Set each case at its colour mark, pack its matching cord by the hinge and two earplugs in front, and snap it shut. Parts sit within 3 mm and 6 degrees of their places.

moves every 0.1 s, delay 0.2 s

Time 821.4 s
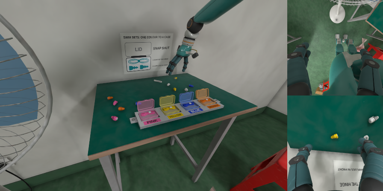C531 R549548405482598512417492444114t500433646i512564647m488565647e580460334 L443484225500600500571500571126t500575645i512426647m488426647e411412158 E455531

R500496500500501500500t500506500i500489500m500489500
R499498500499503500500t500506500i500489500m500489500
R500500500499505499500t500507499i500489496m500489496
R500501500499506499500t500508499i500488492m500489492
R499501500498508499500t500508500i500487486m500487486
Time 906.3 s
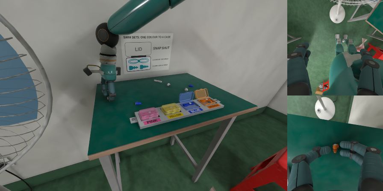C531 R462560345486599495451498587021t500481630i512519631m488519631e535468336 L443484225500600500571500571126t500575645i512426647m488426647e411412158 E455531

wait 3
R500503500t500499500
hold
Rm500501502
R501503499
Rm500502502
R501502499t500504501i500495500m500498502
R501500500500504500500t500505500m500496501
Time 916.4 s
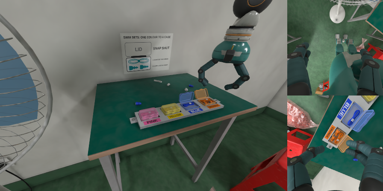C531 R564541335497600502415496553054t500464635i512535637m488535637e618444300 L443484225500600500571500571126t500575645i512426647m488426647e411412158 E455531

R480501499501457508500e498504506
R482508499499459508500e493503513
R484516500499464507500e487503519
R491524500499478504500e486503520
R497527499500491501500e488504517
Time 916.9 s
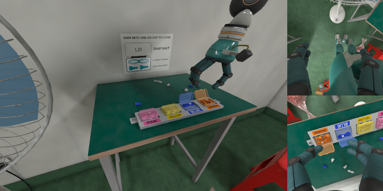C531 R554542334482598497404482481060t500461638i512538638m488538639e618445301 L443484225500600500571500571126t500575645i512426647m488426647e411412158 E455531

R500517500
R500506500500500500500
hold
hold
R501507499500501500500
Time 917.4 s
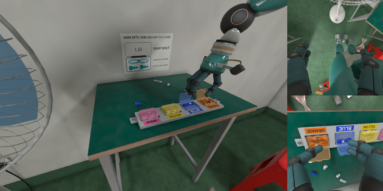C531 R552551334480598494407479468060t500461638i512538638m488538639e613446308 L443484225500600500571500571126t500575645i512426647m488426647e411412158 E455531

R501512499
R501511499
R500507500
R500504500
hold
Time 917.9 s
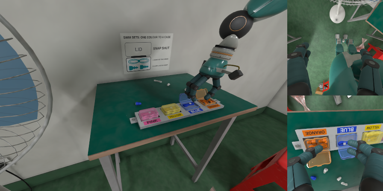C531 R552554334480598494407479469060t500461638i512538638m488538639e611447310 L443484225500600500571500571126t500575645i512426647m488426647e411412158 E455531

hold
R500501501
R499501502
R499500502
hold
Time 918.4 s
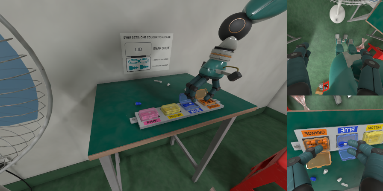C531 R552555334481598494407480469059t500461637i512538638m488538639e611447311 L443484225500600500571500571126t500575645i512426647m488426647e411412158 E455531

hold
R500499500t500499500
R500497500
R499495498
R497494497
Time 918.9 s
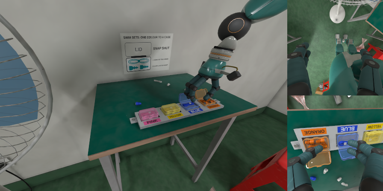C531 R552555335480598494407480469060t500461637i512538638m488538639e610447311 L443484225500600500571500571126t500575645i512426647m488426647e411412158 E455531

R495495496
R495497495
R496500495
R497501497
hold
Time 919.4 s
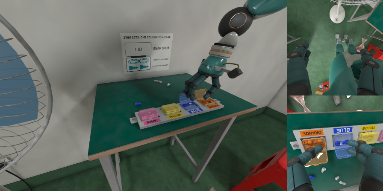C531 R550553333480598494407479469060t500460637i512538638m488538639e611447310 L443484225500600500571500571126t500575645i512426647m488426647e411412158 E455531

hold
hold
R505499502
R511498504
R514499506
R514500506
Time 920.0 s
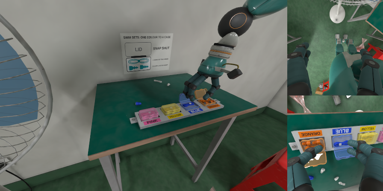C531 R550553332480598494407479469060t500460637i512538638m488538639e611447310 L443484225500600500571500571126t500575645i512426647m488426647e411412158 E455531

R511503504
R508505503
R504505502
R501504501
R501503499
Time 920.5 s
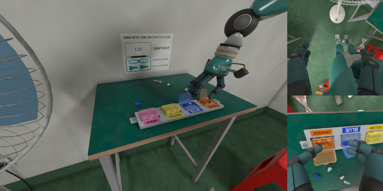C531 R556553335480598494407479469060t500460637i512538638m488538639e613446307 L443484225500600500571500571126t500575645i512426647m488426647e411412158 E455531

hold
R500501498
hold
R501500498
hold
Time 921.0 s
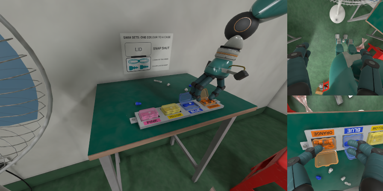C531 R557555335480598494407479469060t500460637i512538638m488538639e613446308 L443484225500600500571500571126t500575645i512426647m488426647e411412158 E455531

R501500498
hold
hold
hold
Rt500500501
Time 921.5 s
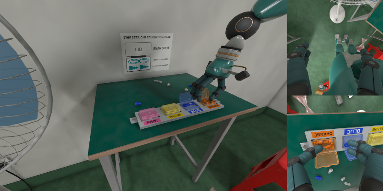C531 R557555334480598494407480469060t500461637i512538638m488538639e613446307 L443484225500600500571500571126t500575645i512426647m488426647e411412158 E455531

hold
hold
hold
hold
R500500499
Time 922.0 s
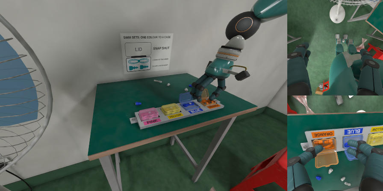C531 R557555334480598494407480469060t500461638i512538638m488538639e613446307 L443484225500600500571500571126t500575645i512426647m488426647e411412158 E455531

R500500498
Rt500500499
R500500498
R500500498
hold
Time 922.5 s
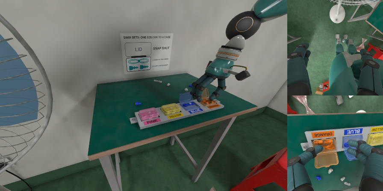C531 R557555334481598494407480469060t500461638i512538638m488538639e613446307 L443484225500600500571500571126t500575645i512426647m488426647e411412158 E455531

hold
R500500499
Rt500500501
R499500499
hold
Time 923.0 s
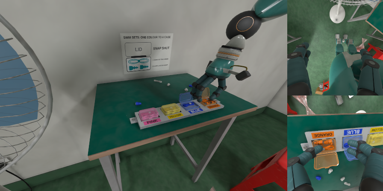C531 R557554334481598494407480469060t500461637i512538638m488538639e614446307 L443484225500600500571500571126t500575645i512426647m488426647e411412158 E455531

R499500498
Rt500501500
R499501498
Rt500502500
R499501498
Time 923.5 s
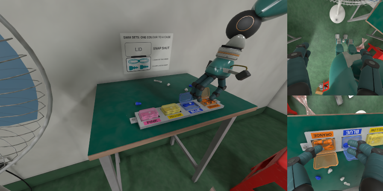C531 R557554333481598494407480469061t500460638i512538638m488538639e614446307 L443484225500600500571500571126t500575645i512426647m488426647e411412158 E455531

hold
hold
hold
hold
hold
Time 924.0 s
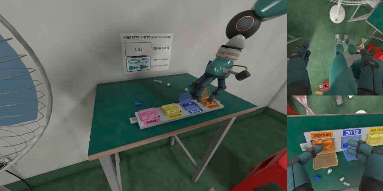C531 R557554333481598494407480469060t500461638i512538638m488538639e613446307 L443484225500600500571500571126t500575645i512426647m488426647e411412158 E455531

R500500500
hold
R500501501
hold
R500501501
R500501501
